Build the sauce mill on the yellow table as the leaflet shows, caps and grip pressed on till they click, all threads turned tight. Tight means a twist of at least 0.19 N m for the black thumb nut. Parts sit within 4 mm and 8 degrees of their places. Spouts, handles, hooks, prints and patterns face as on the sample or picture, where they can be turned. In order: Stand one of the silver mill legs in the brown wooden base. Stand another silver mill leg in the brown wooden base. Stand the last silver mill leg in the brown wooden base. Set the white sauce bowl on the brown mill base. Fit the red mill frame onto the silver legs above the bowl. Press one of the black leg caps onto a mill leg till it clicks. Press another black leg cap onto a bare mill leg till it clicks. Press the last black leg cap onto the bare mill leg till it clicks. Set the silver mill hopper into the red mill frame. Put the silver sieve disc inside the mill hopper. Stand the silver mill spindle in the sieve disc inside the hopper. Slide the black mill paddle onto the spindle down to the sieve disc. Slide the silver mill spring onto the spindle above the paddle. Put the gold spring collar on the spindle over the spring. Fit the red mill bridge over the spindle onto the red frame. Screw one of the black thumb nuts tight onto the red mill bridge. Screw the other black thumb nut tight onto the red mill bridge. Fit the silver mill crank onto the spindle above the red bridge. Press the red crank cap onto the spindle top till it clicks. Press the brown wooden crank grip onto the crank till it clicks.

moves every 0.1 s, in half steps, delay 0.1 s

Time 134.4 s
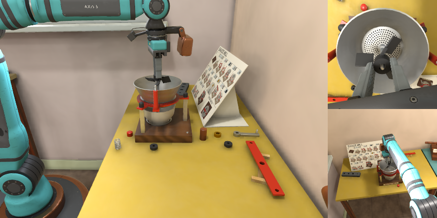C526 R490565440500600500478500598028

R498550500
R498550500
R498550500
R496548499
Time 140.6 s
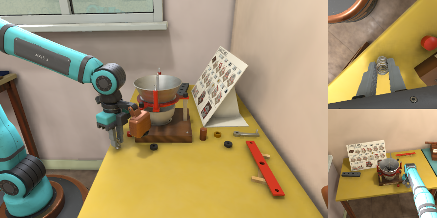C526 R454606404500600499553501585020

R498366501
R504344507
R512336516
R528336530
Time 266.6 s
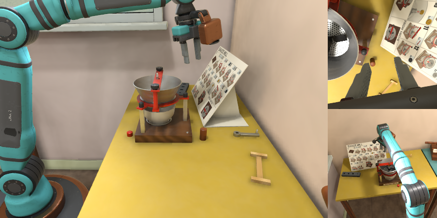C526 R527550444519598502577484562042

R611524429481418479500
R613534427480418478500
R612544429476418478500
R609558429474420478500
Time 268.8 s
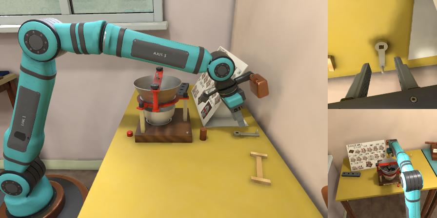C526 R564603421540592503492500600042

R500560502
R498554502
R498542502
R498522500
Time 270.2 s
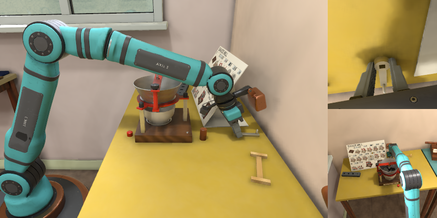C526 R564614422540592503492500600024

R498438500
R498394500
R496362500
R492340501502504500500
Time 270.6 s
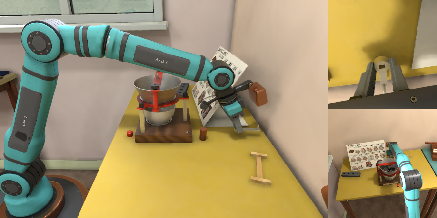C526 R564604422540592503492500600024

R481332504502510502500
R457338509503524506500
R426350514503540508500
R394376522503558512500
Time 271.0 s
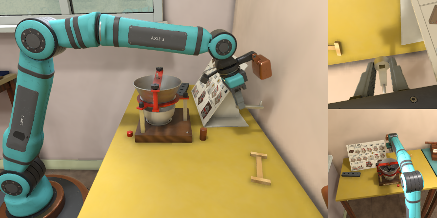C526 R559576423538593500503499600024

R368404528504572514500
R354430530503582514500
R347446533500586512500
R347454532498588509500
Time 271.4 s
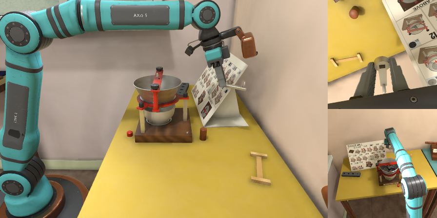C526 R538563428529595488544498590024

R346458533495588504500
R345458533492588502500
R343458534490588500500
R346458532489586497500
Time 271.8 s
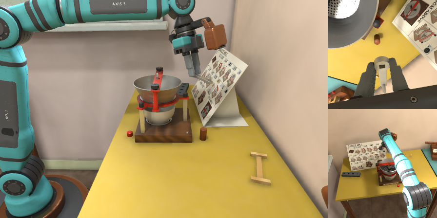C526 R514556433518595474581501559024

R354460531487582495500
R377466526487568494500
R405474520489552495500
R443484512492532497500
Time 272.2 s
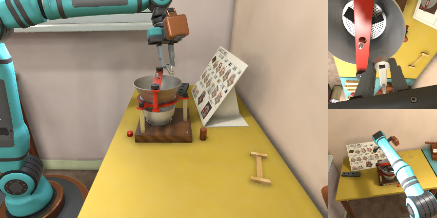C526 R493550437508592462597501523024

R469492506
hold
R494498501500502500500
hold
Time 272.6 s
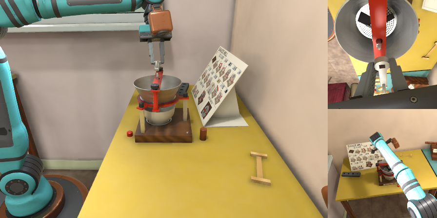C526 R490549438506591460599501515024

hold
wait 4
R498516502500502500500
R497532504500504500500
R497542504
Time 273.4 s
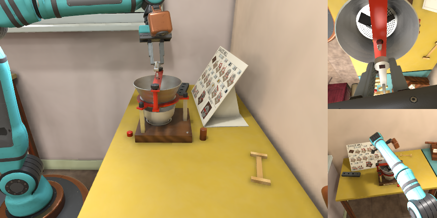C526 R490553439505591460599501514024

R498542502
R498534500
R498528500
R498522500500500498500
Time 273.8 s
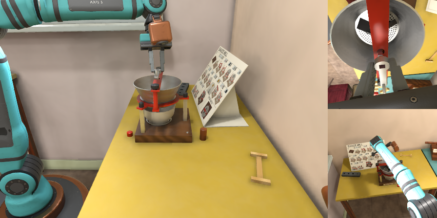C526 R490558439505591460599501514024

R498520500
hold
hold
R496500499
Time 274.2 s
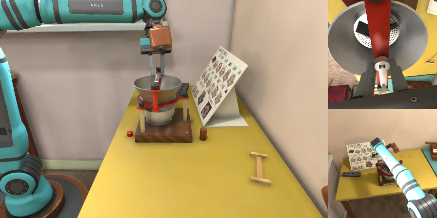C526 R490561439506591460599500514024

hold
hold
hold
R498506500500502500500
R496512499
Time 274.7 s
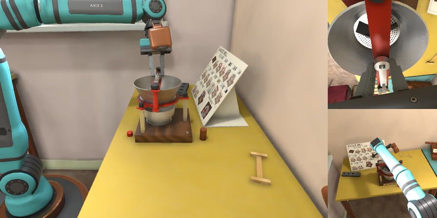C526 R490561439505591460599500514024

R496512499
R496506499500502500500
hold
hold
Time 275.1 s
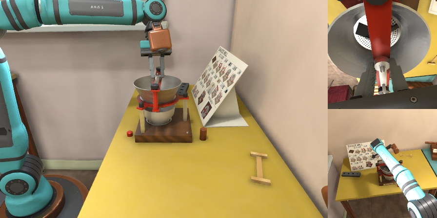C526 R490563439505591460599500512024

hold
R498502500500500500514
hold
hold
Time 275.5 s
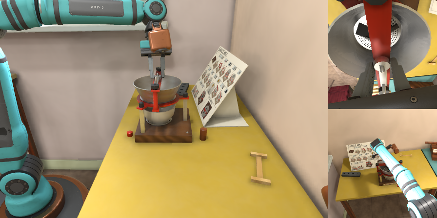C526 R490563439505591460599500512038

R496496499
hold
hold
hold
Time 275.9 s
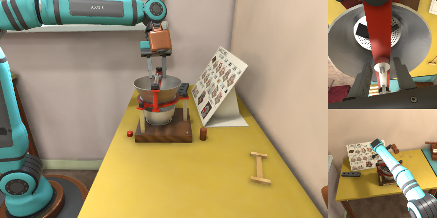C526 R490563439505591460599500512038

R498472500
R496446499502496498500
R487418494507480497500
R476404488511462496500
R463406480511442494500
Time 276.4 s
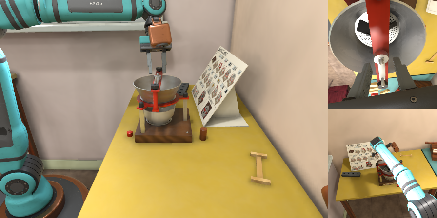C526 R488553438509593463598499521038

R458418477513430491500
R455436476511422487500
R455448477508420484500
R454464475503420479500
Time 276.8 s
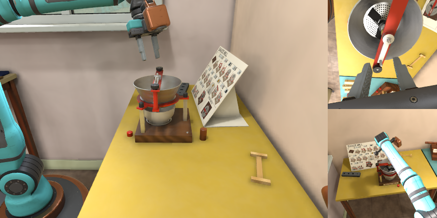C526 R482542435526594476581492557038

R454482478500422477500
R454502475495422473500
R453520477493424469500
R453542475488424467500
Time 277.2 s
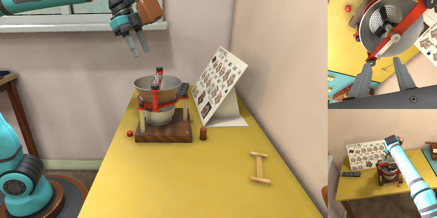C526 R475541431546588491547484587038

R452560474485426465500
R454584476482430462500
R454602475479432460500
R455622476478440460500
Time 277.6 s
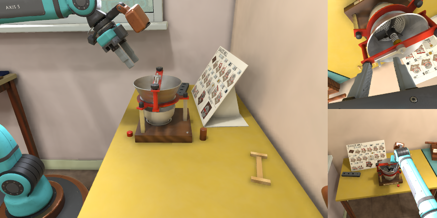C526 R469551428561579505511486598038

R460638478478448462500
R468650482483462470500
R478658486486474479500
R488658491
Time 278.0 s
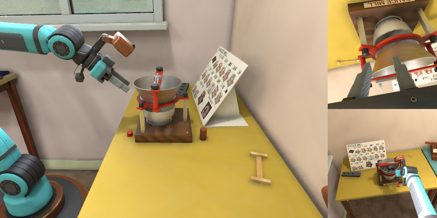C526 R463573425573567516482497598038

R493652494495494494500
R495628496
R497598497
R499560497
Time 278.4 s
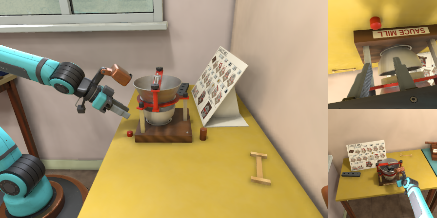C526 R462598424575564517477501597038

R499530497
hold
hold
hold
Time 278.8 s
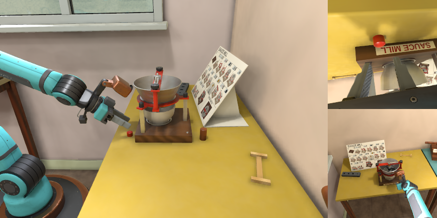C526 R462602424575564517477501597038

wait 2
R503500499
hold
R503500499
hold
R501498498
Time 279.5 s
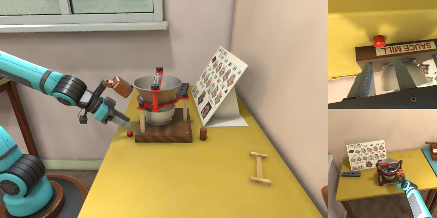C526 R462602424575564517477501597038

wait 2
R500524500
R502548501502500501500
R501562503
R500556500
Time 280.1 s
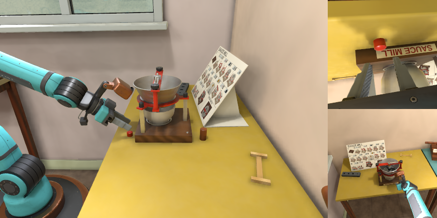C526 R463608424574564517477500597038

R498538499
hold
hold
hold
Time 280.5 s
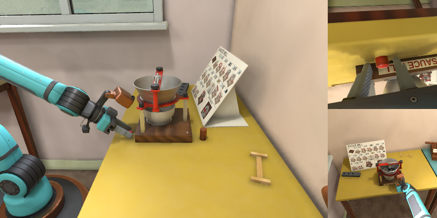C526 R463613424574565517477500597038

hold
R501498498500500500461
hold
hold
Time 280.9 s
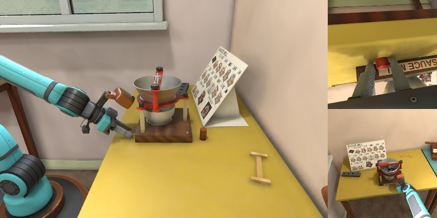C526 R463613424574565517477500597022

hold
R498498499
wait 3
R499472497
R501438498
R498394499
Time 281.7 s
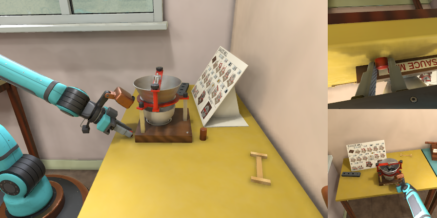C526 R463611424574565517477500597021

R498360499
R498338499
R501326498
R511324504
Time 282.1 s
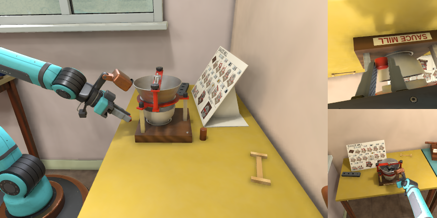C526 R463586425574565517477500597021

R525328512
R552342527
R581360541
R608390556
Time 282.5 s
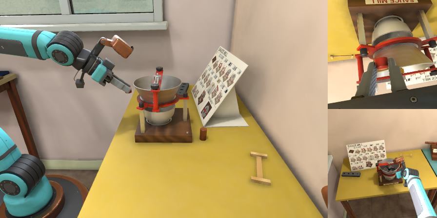C526 R469560428574565517478500597021

R621416562
R611442559
R587458549
R553474532
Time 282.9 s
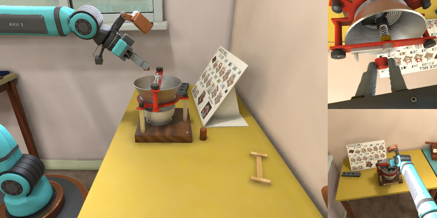C526 R487549437574565517478500597021

R525486514499500497500
hold
hold
hold
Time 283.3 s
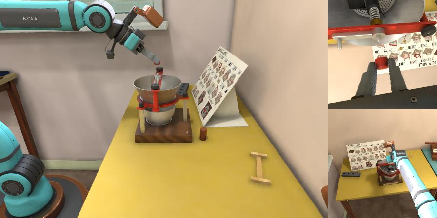C526 R490547439575565517478501597021

hold
R498498499
hold
R496498499
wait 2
R497518501502500501500
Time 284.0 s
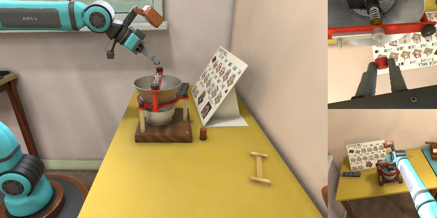C526 R490547439575565516478501597021

R497540501
R497552501
R497550501
R496540501
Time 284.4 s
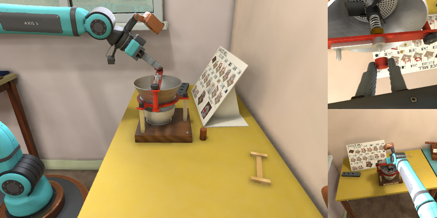C526 R490554440574565517478500597021

R498530499
R496520499
hold
hold
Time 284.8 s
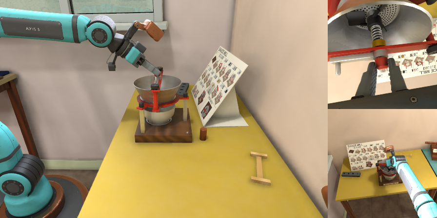C526 R490558440575564517478500597021

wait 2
R503516499
R503526499
R503528499
hold
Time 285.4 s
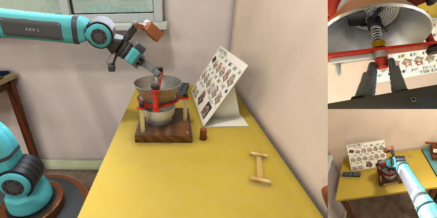C526 R490559440575563517478500597021

hold
hold
R503518499
R503512499
R502506501
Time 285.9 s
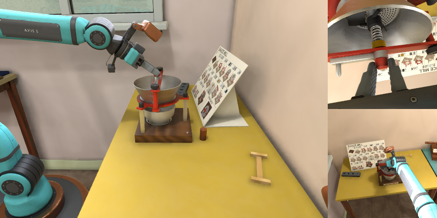C526 R490559440576563517478500597021

R500504500
R500502500
hold
hold
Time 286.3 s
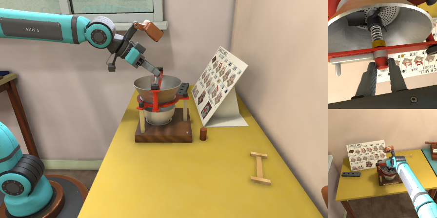C526 R490559440575564517478500597021

hold
R498500499501500503513
hold
hold
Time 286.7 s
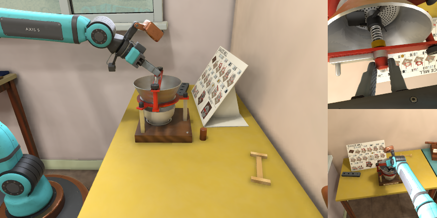C526 R490559440575564517478500597034

hold
hold
hold
R501472496
R509450492497498503500
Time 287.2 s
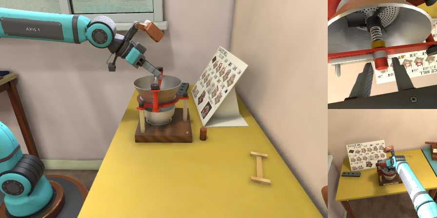C526 R490558440574565517478500597034

R537436476493494517500
R570442457486488531500
R604464439481484544500
R622492428478480552506
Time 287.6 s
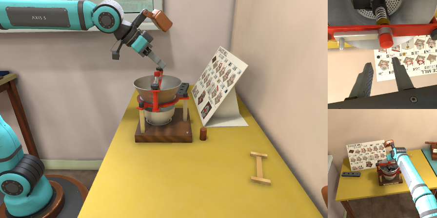C526 R502549434561578516471503596035

R624526424478480554500
R619556426480478552500
R607584432482480549500
R593604441485482544500
